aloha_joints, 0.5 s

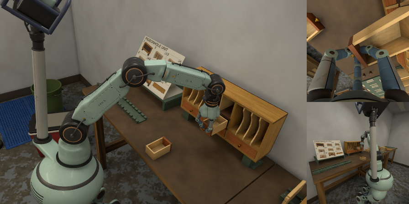R joints 45 31 66 9 74 25, 429 -405 180, 5 0 -100, 31 -95 2, 11, tips 0 -14 145, 12 6 146, -11 6 145. Torso joints 230. Base. Camera -439 -787 943, 63 53 -57, 67 -74 6
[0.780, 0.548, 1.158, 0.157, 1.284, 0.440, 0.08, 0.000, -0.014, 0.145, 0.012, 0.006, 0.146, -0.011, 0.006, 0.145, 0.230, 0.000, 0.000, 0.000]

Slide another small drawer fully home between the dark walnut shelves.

[0.767, 0.585, 1.088, 0.154, 1.314, 0.458, 0.00, 0.000, 0.001, 0.137, -0.010, -0.006, 0.131, 0.009, -0.005, 0.132, 0.230, 0.000, 0.000, 0.000]
